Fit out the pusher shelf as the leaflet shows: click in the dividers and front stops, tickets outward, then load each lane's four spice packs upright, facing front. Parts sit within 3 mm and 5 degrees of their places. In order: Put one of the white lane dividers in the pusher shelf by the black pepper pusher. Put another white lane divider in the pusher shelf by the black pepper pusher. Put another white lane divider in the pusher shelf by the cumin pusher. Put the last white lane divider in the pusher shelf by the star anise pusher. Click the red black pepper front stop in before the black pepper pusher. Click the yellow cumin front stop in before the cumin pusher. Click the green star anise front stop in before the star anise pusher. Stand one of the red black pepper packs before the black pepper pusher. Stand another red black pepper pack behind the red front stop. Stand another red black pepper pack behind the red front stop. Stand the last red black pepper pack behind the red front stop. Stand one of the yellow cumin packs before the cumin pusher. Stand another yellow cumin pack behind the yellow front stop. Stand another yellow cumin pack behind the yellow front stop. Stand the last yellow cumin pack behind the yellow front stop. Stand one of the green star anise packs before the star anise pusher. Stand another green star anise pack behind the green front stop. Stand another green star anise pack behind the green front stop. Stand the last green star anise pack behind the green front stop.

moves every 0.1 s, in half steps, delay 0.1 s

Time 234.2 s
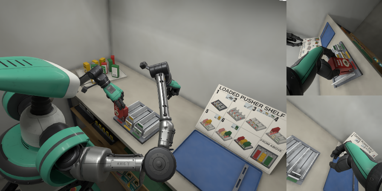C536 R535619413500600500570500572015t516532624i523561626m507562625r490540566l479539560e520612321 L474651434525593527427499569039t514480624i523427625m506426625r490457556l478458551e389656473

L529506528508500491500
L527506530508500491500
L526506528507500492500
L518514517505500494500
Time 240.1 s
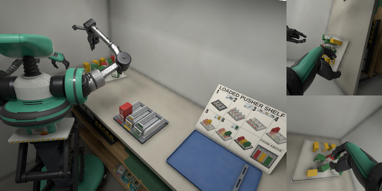C536 R407620561500600500484500599015t516532624i523561626m507562625r490540566l479539560e475612490 L352649533493591540401500483050t515486625i524421626m506420626r490460566l478461559e276654481

B515515541
B512512533
B508508524
B505505514
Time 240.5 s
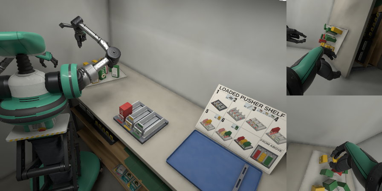C536 R382619569500600500473500596015t516532624i523561626m507562625r490540566l479539560e457612508 L332649535488591539404500472050t515486625i524421626m506420626r490460566l478461559e261654474

hold
hold
R504500502i500501500m500501500
R513508520t499494500i500507500m500506500
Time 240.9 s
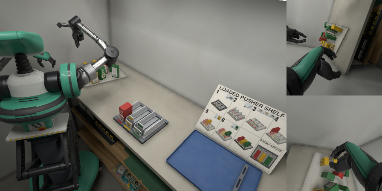C536 R380619569500600500471500596015t516532624i523561626m507562625r490540566l479539560e453612512 L330649534487591539405500470050t515486625i524421626m506420626r490460566l478461559e258654472

R526520541503502500500t499488500i500512500m500512500
R539530558506502501500t500484500i500516500m500516500
R550536570507502502500t500483500i500516500m500516500
R555538577507502502500
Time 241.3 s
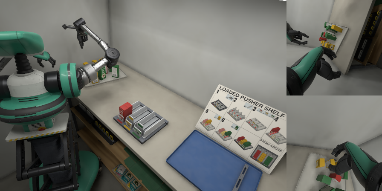C536 R386624580499600502472498596041t515519624i523575626m507575625r490540566l479539560e454615511 L329649534488591539405500470050t515486625i524421626m506420626r490460566l478461559e258654472

R556538575507502502500
R558540574507502502500t500498500
R561540572508502501500
R564538569508502501500e504510499
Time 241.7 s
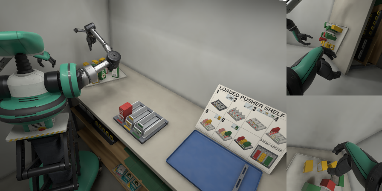C536 R398633596498600506473494596058t515510624i523583626m507583625r490540566l479539560e456619510 L330649534488591539405500470050t515486625i524421626m506420626r490460566l478461559e258654472

R567538567508502501500e505508496
R569536563508502501500
R571536559508504501500
R575538557510504503500
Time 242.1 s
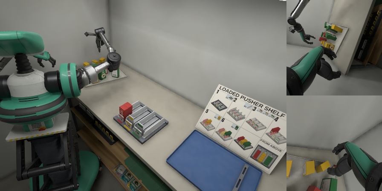C536 R413641611497599511475489596058t515510624i523583626m507583625r490540566l479539560e457622510 L330649534487591539405500470050t515486625i524421626m506420626r490460566l478461559e258654472

R573538555510502503500
R568536547508502501500
R558530537508504501500
R542524526
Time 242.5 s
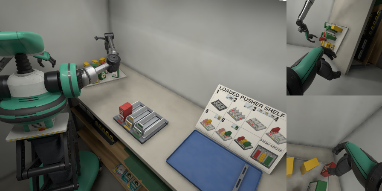C536 R428650622496599516477483596058t515510624i523583626m507583625r490540566l479539560e456625511 L330649534487591539405500470050t515486625i524421626m506420626r490460566l478461559e258654472

R528520517506502501500
R516516511
R509510506
R504504502
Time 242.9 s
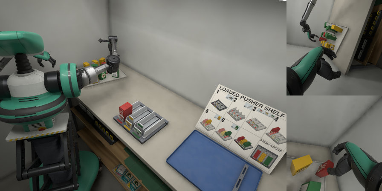C536 R434654625496598519478480596058t515510624i523583626m507583625r490540566l479539560e455627512 L330649534487591539405500470050t515486625i524421626m506420626r490460566l478461559e258654472

hold
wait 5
R497500500
hold
hold
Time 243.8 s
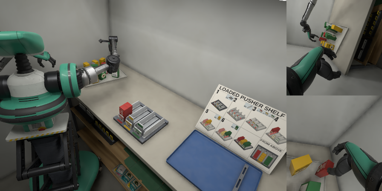C536 R434654626496598519478480596058t515510624i523583626m507583625r490540566l479539560e455628512 L330649534487591539405500470050t515486625i524421626m506420626r490460566l478461559e258654472

R500498500
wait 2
R505500496500504500500
R510502493500508500500
R514506489500510500500
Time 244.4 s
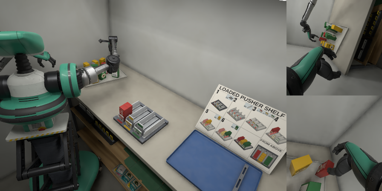C536 R434654626496598519479480596058t515510624i523583626m507583625r490540566l479539560e455628512 L330649534487591539405500470050t515486625i524421626m506420626r490460566l478461559e258654472

R513510488500510500500
R510522493500508500500
R503534498e506502498
R500540500
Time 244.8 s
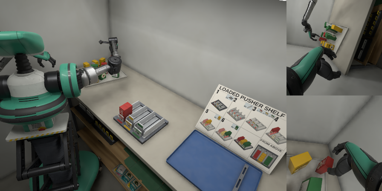C536 R437657624497598520486480597058t515510624i523583626m507583625r490540566l479539560e458628509 L330649534487591539405500470050t515486625i524421626m506420626r490460566l478461559e258654472

R500534500
R500526497
R500518497
R500512500
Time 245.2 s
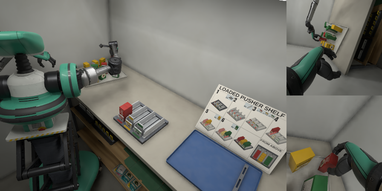C536 R437665624497598520486480597058t515510624i523583626m507583625r490540566l479539560e459630508 L330649534487591539405500470050t515486625i524421626m506420626r490460566l478461559e258654472

R498508501
hold
hold
hold
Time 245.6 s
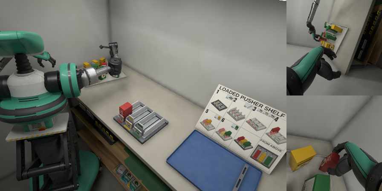C536 R437667624497598520486480597058t515510624i523583626m507583625r490540566l479539560e459630508 L330649534487591539405500470050t515486625i524421626m506420626r490460566l478461559e258654472

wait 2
Rt500506500i500496500m500495500
hold
Ri500496500m500495500
Rt500504500i500495500m500495500
Rt500504500i500495500m500495500
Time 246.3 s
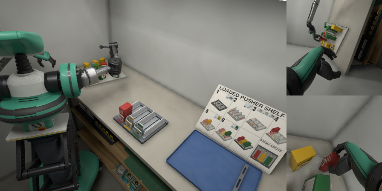C536 R437666624497598520486480597048t515516624i523579626m507578625r490540566l479539560e459630508 L330649534487591539405500470050t515486625i524421626m506420626r490460566l478461559e258654472

Ri500494500m500495500
Rt500499500i500497500m500501500
Rt501515497i500492498m499493498r500500499l500500499
Rt503532491i499485496m499486495r500500497l500500497
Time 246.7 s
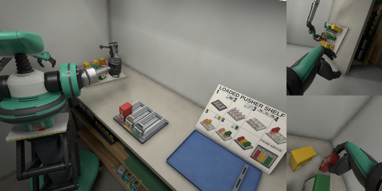C536 R437666624497598520486480597045t515516625i523575626m507576626r490540566l479539560e459630508 L330649534487591539405500470050t515486625i524421626m506420626r490460566l478461559e258654472

Rt504543485i498479494m499480493
Rr500500497
Rt504542485i498478494m499479493r500500497l501501498
Rl501501498
Rr500500497l501501498
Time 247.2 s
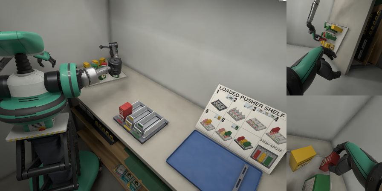C536 R437667624497598520486480597039t515519624i524574625m506574625r490540562l479540556e459630508 L330649534487591539405500470050t515486625i524421626m506420626r490460566l478461559e258654472

R500496500m500480493r500500497l500500498
R500488500
R500466500t505542484r500501498l500500498
R500438500
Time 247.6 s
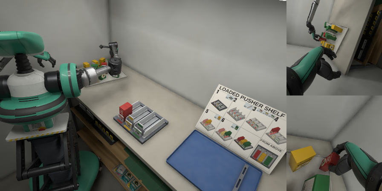C536 R437666624497598520486480597039t515519624i524573625m506573625r491540559l479540554e459630508 L330649534487591539405500470050t515486625i524421626m506420626r490460566l478461559e258654472

R499418498
R500414497r499501499l500501498
R502420499
R500426500
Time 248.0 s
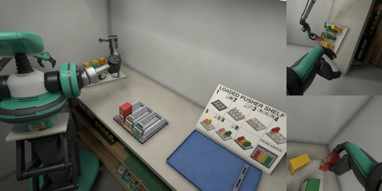C536 R437650623497598520486480597039t515519624i524573625m507573625r490541558l479541552e458626510 L330649534487591539405500470050t515486625i524421626m506420626r490460566l478461559e258654472

R500438500r500501499
R498452501e487476510
R500468500
R502480499
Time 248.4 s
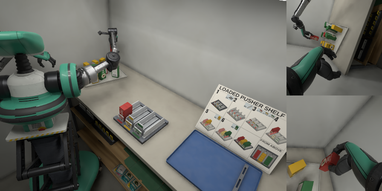C536 R437637624497598520486480597039t515519624i524573625m507573625r490542556l478541551e454621512 L330649534487591539405500470050t515486625i524421626m506420626r490460566l478461559e258654472

R500488500
hold
hold
R500498500
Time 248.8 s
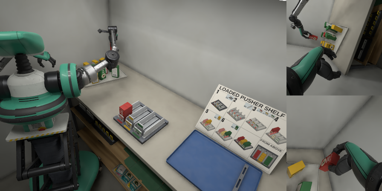C536 R437634624497598520486480597039t515519624i524573625m507573625r490542556l478541551e454620512 L330649534487591539405500470050t515486625i524421626m506420626r490460566l478461559e258654472

hold
hold
hold
B498501498
B491503491
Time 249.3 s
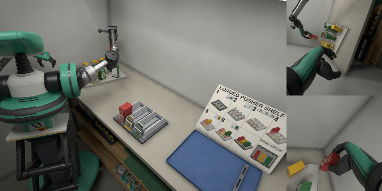C536 R437634624497598520486480597039t515519624i524573625m507573625r490542556l478541551e454620512 L330649534488591539405500470050t515486625i524421626m506420626r490460566l478461559e258654472

B481506480
B470510469
R503490488 B461514459
B454517450
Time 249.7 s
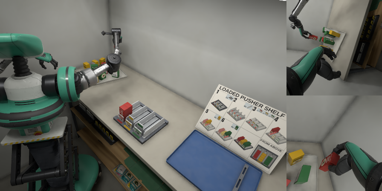C536 R451635608498598519493481598039t515519624i524573625m507573625r490542556l478541551e458620499 L337649527490592539403499477050t515486625i524421626m506420626r490460566l478461559e261654470

B448519443
B443521437
B439523434
B437524432
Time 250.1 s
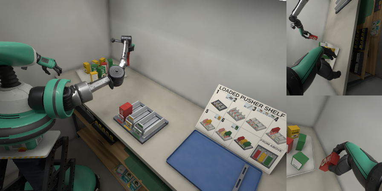C536 R480635564502598520511480597039t515519624i524573625m507573625r490542556l478541551e468620458 L354649504497591540400499495050t515486625i524421626m506420626r490460566l478461559e268654463

B438523432
B440523434
B443521438
B448519443
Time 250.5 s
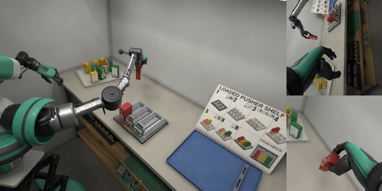C536 R503634509506598519530480593039t515519624i524573625m507573625r490542556l478541551e470620408 L367649475505591540401499515050t515486625i524421626m506420626r490460566l478461559e275654452

B455516451
B462513460
B471509470
B482506480
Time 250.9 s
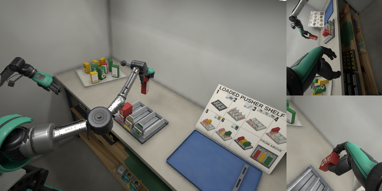C536 R512634469508598518543480588039t515519624i524573625m507573625r490542556l478541551e465620370 L373648454511591539404499528050t515486625i524421626m506420626r490460566l478461559e279654444

B492503491
hold
hold
hold
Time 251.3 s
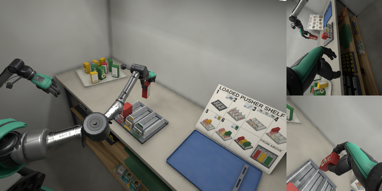C536 R513634462509598518545480587039t515519624i524573625m507573625r490542556l478541551e463620361 L374649451512591539405500531050t515486625i524421626m506420626r490460566l478461559e280654442

hold
hold
hold
hold
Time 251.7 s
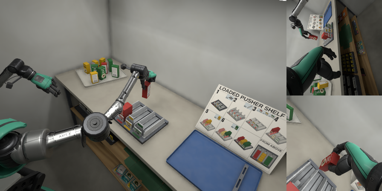C536 R513634462509598518545480587039t515519624i524573625m507573625r490542556l478541551e463620361 L374649451512591539405500531050t515486625i524421626m506420626r490460566l478461559e280654442

hold
hold
R491498494500492500500
R483498490500482500500t506542483i497479494r500501499
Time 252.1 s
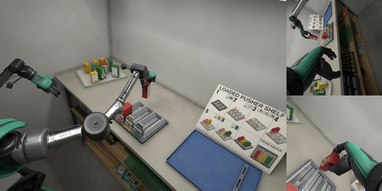C536 R513634462509598518544480587039t515519624i524573625m507573625r490542556l478541551e463620362 L374649451512591539405500531050t515486625i524421626m506420626r490460566l478461559e280654442

R474498485498472501500
R468498481498466501500
R467498480498466501500
R466498478498464501500
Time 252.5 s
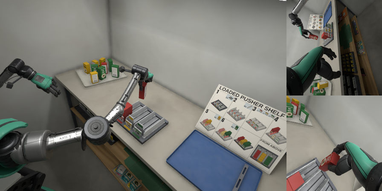C536 R507634459505598518525481595039t517519624i523573625m506573625r490543556l478541551e464621358 L374649451512591539405500531050t515486625i524421626m506420626r490460566l478461559e280654442

R465498476498464501500
R462498476498464501500
R462500473498466501500
R461498472498466501500t503542484i498478494m500481494
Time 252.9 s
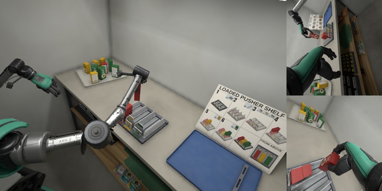C536 R499634454500598518499482598039t517519624i523573625m506573625r490543556l478541551e465623354 L374649451512591539405500531050t515486625i524421626m506420626r490460566l478461559e280654442

R459500468498464501500
R458500467498464501500
R456500465496464501500
R457498462496464501500
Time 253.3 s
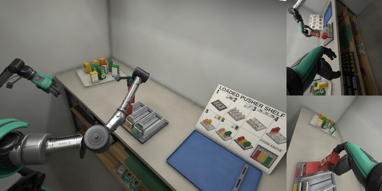C536 R490634447496599516473483595039t516519624i524573625m507573625r490543556l478541551e466624350 L374649451512591539405500531050t515486625i524421626m506420626r490460566l478461559e280654442

R455498464498464501500
R454498462498466501500e503498480
R454500459497466500500e503496480
R456502458497466500500e502500483
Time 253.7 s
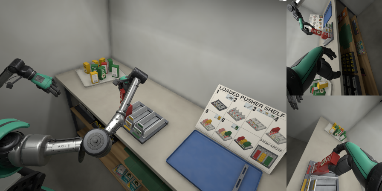C536 R480634439492599513449485585039t516519624i524573625m508573625r490543556l478541551e466624346 L374649451512591539405500531050t515486625i524421626m506420626r490460566l478461559e280654442

R461508464498470501500e501504482
R467518470498476501500
R477536480498482501500
R486548488498490501500
